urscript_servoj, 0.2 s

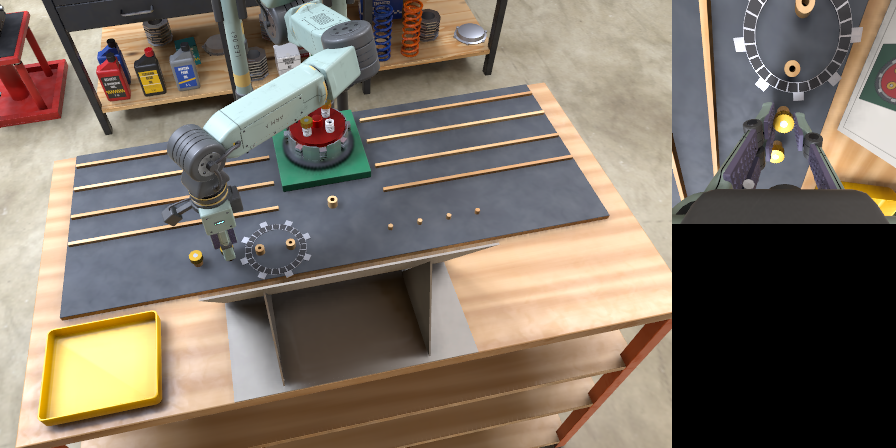R joints -18 110 94 77 70 91 22, 776 -214 53, 0 0 -100, 98 17 0, 23. Torso joints 563. Base. Camera 1438 -110 926, -60 10 -79, 20 98 -3
servoj([-0.3220, 1.9169, 1.6340, 1.3482, 1.2203, 1.5911, 0.3771])
rq_move(207)
set_torso([0.563])
set_base([0.000, 0.000, 0.0000])

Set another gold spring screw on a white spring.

servoj([-0.3446, 1.9564, 1.6007, 1.3607, 1.1880, 1.6255, 0.3622])
rq_move(230)
